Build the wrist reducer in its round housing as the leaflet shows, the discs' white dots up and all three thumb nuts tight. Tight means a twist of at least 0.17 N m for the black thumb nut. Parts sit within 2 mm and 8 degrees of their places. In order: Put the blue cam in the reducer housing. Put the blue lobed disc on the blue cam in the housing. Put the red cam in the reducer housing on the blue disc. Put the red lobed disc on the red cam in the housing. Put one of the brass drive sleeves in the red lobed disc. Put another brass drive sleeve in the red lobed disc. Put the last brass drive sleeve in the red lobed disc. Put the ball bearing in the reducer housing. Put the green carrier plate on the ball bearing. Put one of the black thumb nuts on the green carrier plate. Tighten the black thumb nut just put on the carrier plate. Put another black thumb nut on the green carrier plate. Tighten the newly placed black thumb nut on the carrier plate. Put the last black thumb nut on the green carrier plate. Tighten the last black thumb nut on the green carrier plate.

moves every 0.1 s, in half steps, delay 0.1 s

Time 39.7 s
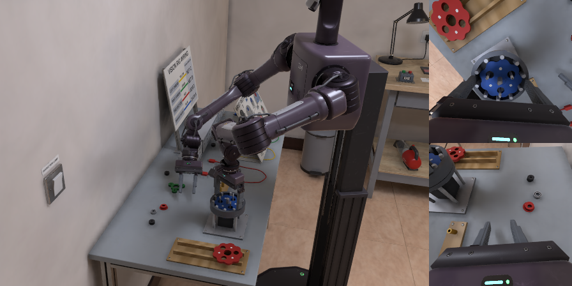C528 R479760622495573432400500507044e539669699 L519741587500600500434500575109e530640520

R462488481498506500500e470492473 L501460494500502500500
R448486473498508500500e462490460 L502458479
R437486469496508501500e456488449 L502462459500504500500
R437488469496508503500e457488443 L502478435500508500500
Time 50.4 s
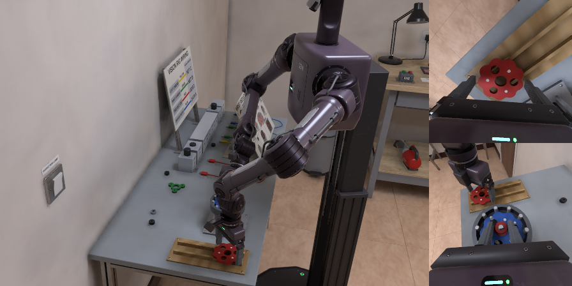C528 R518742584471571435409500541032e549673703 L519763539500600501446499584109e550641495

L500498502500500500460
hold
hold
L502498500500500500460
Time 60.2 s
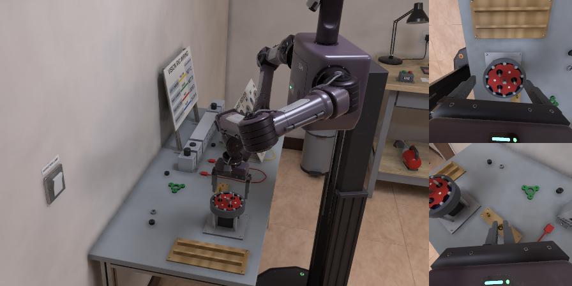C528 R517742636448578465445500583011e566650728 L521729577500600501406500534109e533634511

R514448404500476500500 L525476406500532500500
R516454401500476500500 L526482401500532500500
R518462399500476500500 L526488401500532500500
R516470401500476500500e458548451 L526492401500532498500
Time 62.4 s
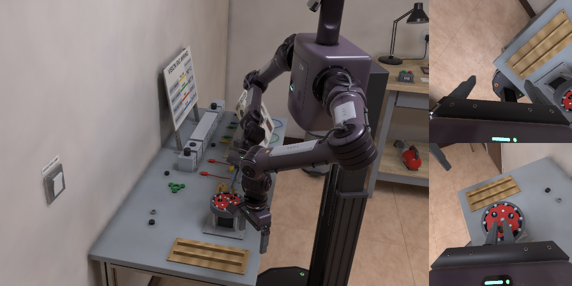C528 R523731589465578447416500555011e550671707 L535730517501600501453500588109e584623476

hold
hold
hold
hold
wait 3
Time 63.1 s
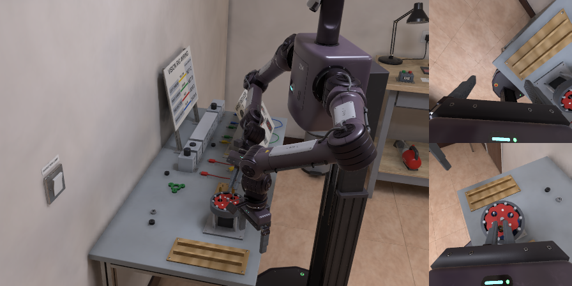C528 R523731590465578447416500555011e551670707 L535730518501600501453500588109e583623476

hold
R502500502500500498500
hold
R500504502500500498500
R500508502
R502508502
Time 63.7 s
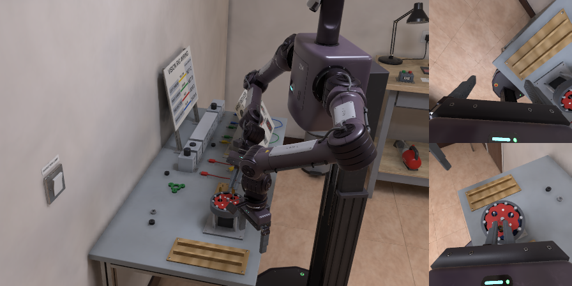C528 R523732590466578447416501555011e550671707 L535730518501600501453500588109e583623476

R502508502
R503510504
R503510504
R502510502
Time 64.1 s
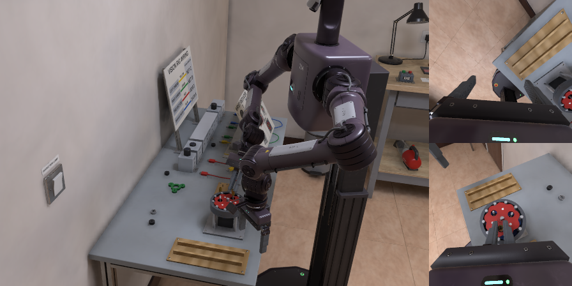C528 R523734590466578447416501555011e551671706 L535730518501600501453500588109e583623476

R502510502
R502510502
R502510502
R502508502
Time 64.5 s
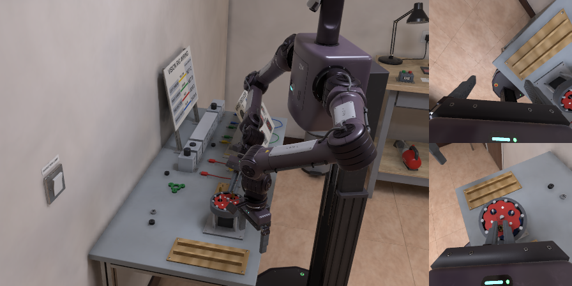C528 R523736590467578447416501555011e551672706 L535730518501600501453500588109e583623476

R503508504
R503510504
R500510502
R502508502
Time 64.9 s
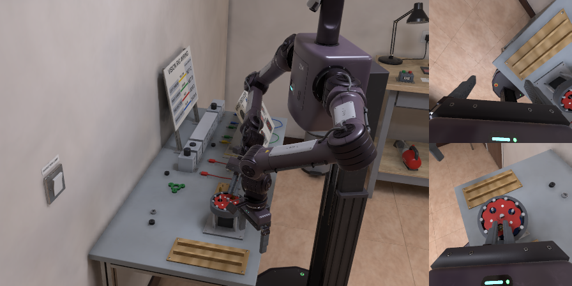C528 R523738590466578447416501555011e551672706 L535730518501600501453500588109e583623476

R502508502
R502508502
hold
hold
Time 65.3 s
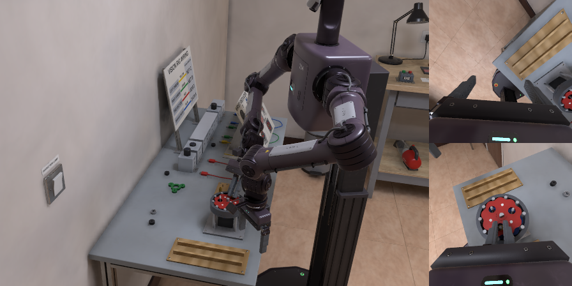C528 R523740590466578447416501555011e551672705 L535730518501600501453500588109e583623476

hold
R500500502500500500510
R500500502500500500508
hold
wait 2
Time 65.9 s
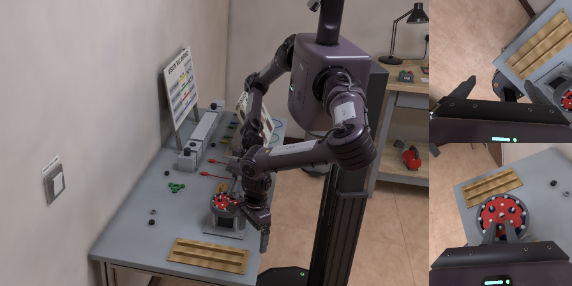C528 R523741590467578447416501555021e551673705 L535730518501600501453500588109e583623476

hold
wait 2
R502492502
R502484502
R503474504
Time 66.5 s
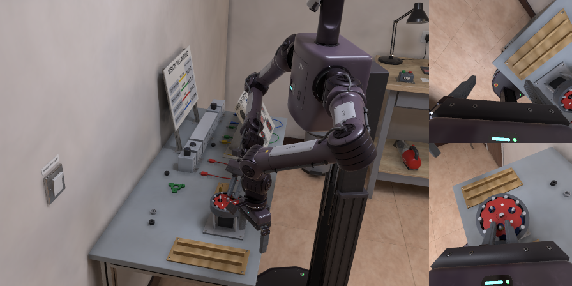C528 R523740590467578447416501555019e551672705 L535730518501600501453500588109e583623476

R501470506498500500509
R495476519498506500500
R487488539500514500500
R481502561500520502500
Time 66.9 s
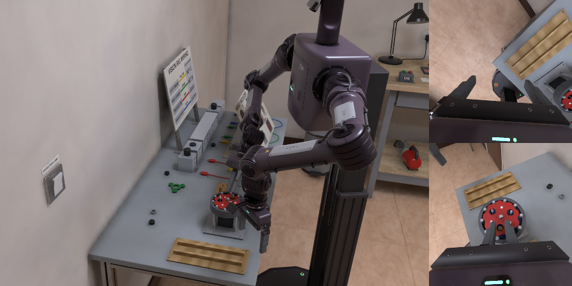C528 R522735591466578448417501556019e551670708 L535730517501600501453500588109e583623476

R478516575498522502500
R474530586498524502500
R472542589500524502500
R473552582500522502500
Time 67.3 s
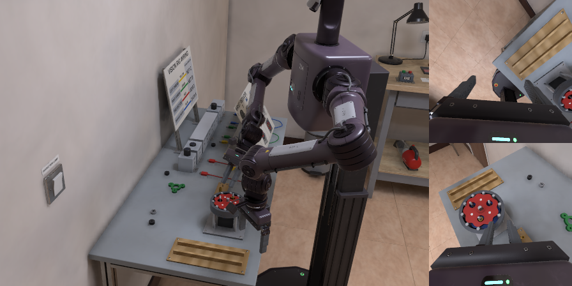C528 R517738607457577454428501569028e556664716 L535730518501600501453500588109e583623476

R478556569500520502500
R486554545500514502500
R495548525500508500500
R498534511
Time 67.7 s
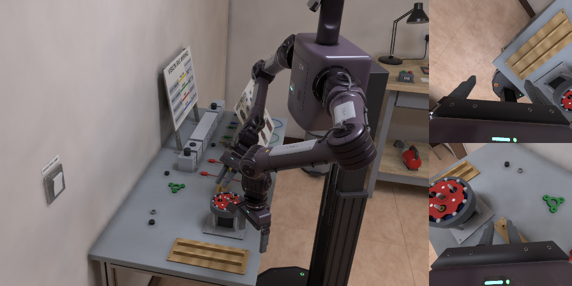C528 R512750622450577461438500579028e560663719 L535730518501600501453500588109e583623476

R501520504
R502508500
hold
hold
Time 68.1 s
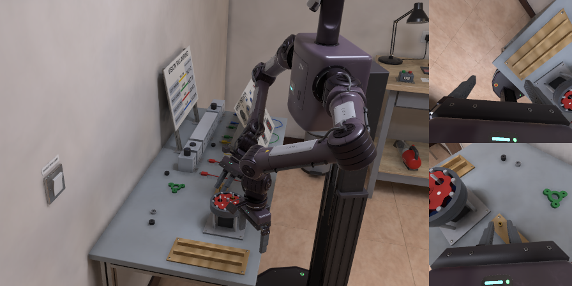C528 R512755623449577461439500580028e560665717 L535730518501600501453500588109e583623476

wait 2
R497504496
R492510491
R490520490498502502500
R490528492
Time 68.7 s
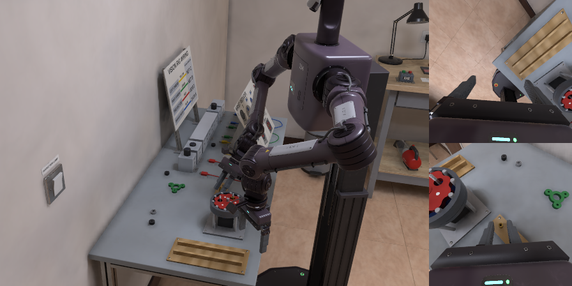C528 R511757622449577461439500580028e560666716 L535730518501600501453500588109e583623476

R495526497
R500516500
R502508500
hold
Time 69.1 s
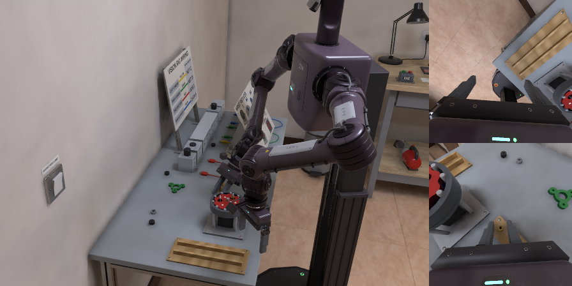C528 R509762620448576461440500580028e559670713 L535730518501600501453500588109e583623476

hold
R502500502500500500472
hold
hold
hold
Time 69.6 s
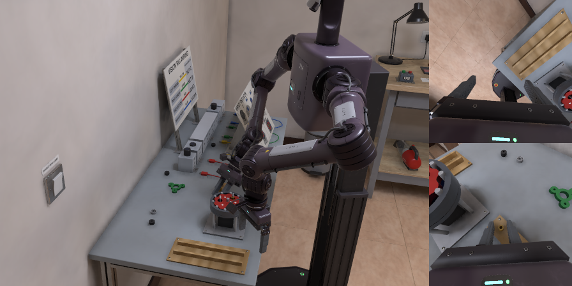C528 R509762620448577461440500580014e559670713 L535730518501600501453500588109e583623476

hold
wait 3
R500492502
R500482502
R502466502
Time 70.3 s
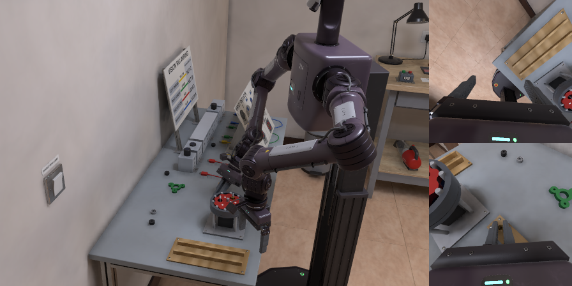C528 R509762620449577461440500580011e559669713 L535730518501600501453500588109e583623476

R502452500
R502436491500496500500
R506422480500492500500
R512416465500490500500
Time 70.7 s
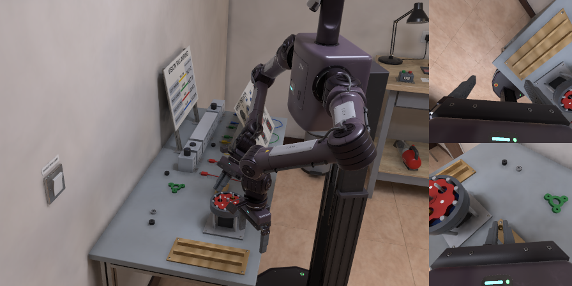C528 R509749619449577460438500579011e559664718 L535730518501600501453500588109e583623476

R513416453500488500500
R517424438500486500500
R521432427500484500500
R524442420500482500500
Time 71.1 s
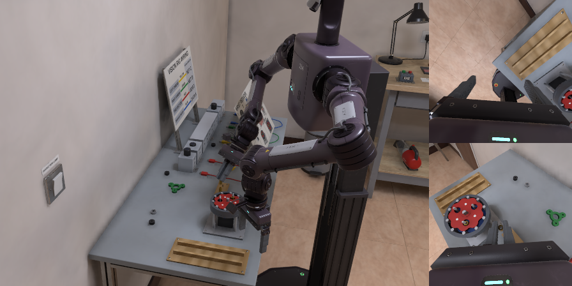C528 R513732607453577456431500572011e554664715 L535730518501600501453500588109e583623476

R525452416500482500500
R524466414500480500500
R523482418500480498500
R520504433500484498500
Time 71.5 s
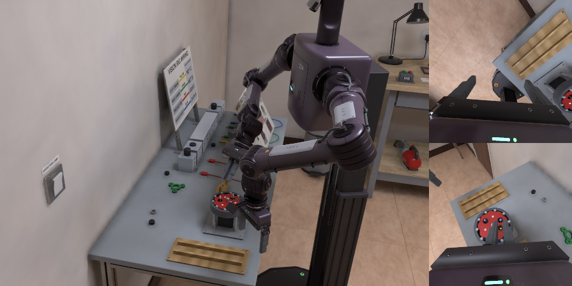C528 R517723588460577450421500562011e548672703 L535730518501600501453500588109e583623476

R519520448500486500500
R512528467
R506532487498496500500
R506526499
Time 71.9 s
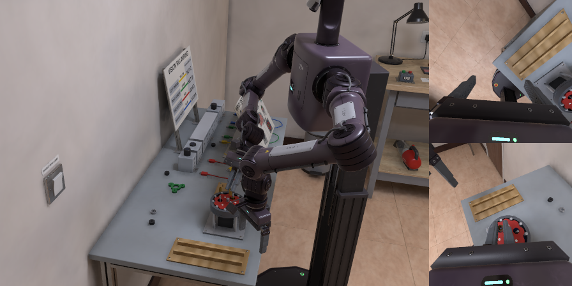C528 R520727578465577447417500555011e546675697 L535730517501600501453500588109e583623476

R502516502
R501508504
R502502502
hold
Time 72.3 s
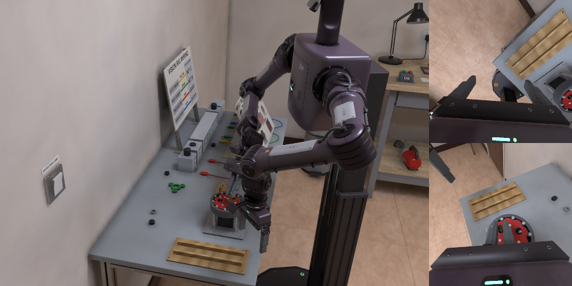C528 R520731578465577446416500554011e546676696 L535730518501600501453500588109e583623476

hold
hold
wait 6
R503502504500500502500
R503506504
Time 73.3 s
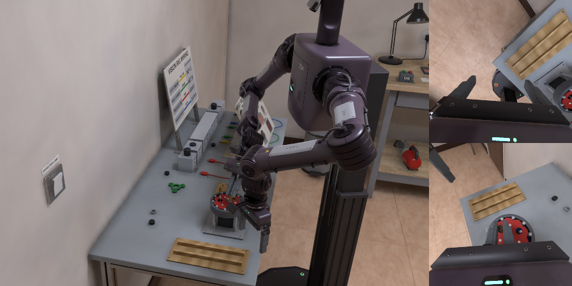C528 R520731578465577446416500554011e546676696 L535730517501600501453500588109e583623476

R500508502
R500508502
R502508502
R502508502
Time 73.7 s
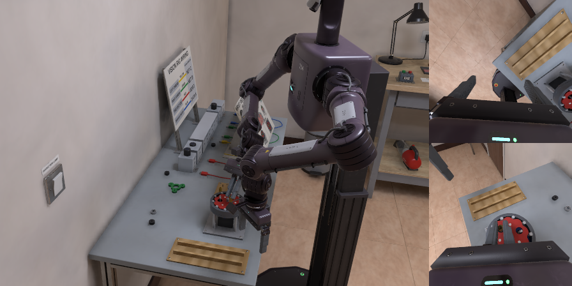C528 R520733578465577446416499554011e546676696 L535730518501600501453500588109e583623476

R502510502
R503510504
R503508504
R500508502
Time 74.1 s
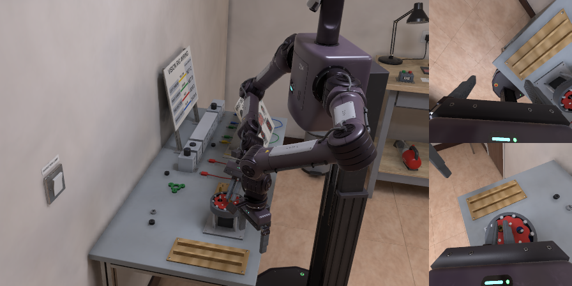C528 R520735578465577446416499554011e546676696 L535730517501600501453500588109e583623476

R502510502
R502510502
R502508502
R502508502
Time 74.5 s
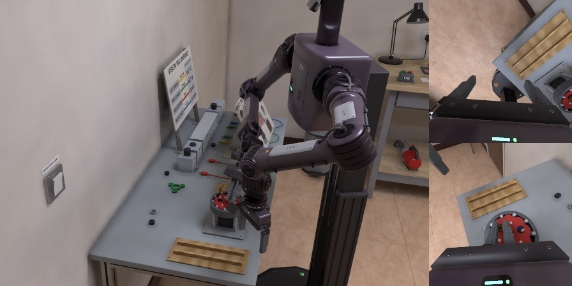C528 R520738578465577446416499554011e546676695 L535730518501600501453500588109e583623476

R502510502
R502510502
R502508502
R500504502
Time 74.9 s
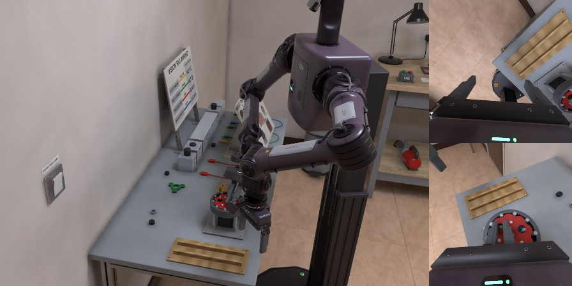C528 R520740578465577447416499554011e546677695 L535730518501600501453500588109e583623476

hold
hold
R503498504500500500510
R503498504500500500508
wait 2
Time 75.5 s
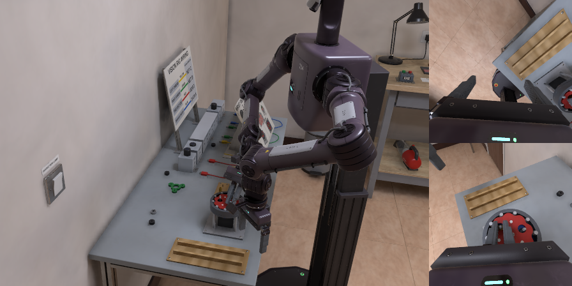C528 R520740578465577446416499554011e546677695 L535730518501600501453500588109e583623476

hold
hold
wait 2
R502492502
R502482502
